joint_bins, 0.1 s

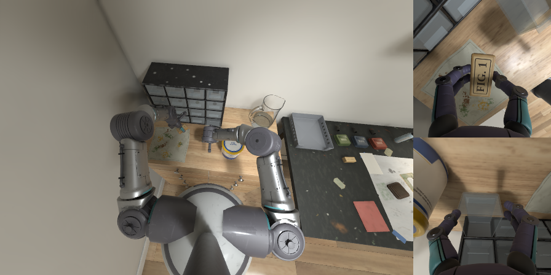R joints 108 -6 49 83 -87 -49 -9, 387 27 889, 34 0 -94, -13 99 -4, 58, tips 0 -35 96, 8 34 97, -8 35 97. L joints 123 13 8 83 -3 -31 40, 426 184 912, 18 -19 -97, -71 -70 0, 23, tips 0 17 95, 8 -18 96, -8 -18 96. Torso joints 338. Camera 44 8 1558, 47 5 -88, 12 -99 0

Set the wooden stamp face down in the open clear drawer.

137 142 134 140 129 122 123 177 128 128 128 128 128 128 128 128 128 123 116 131 121 132 128 136 26 128 128 128 128 128 128 128 128 128 130
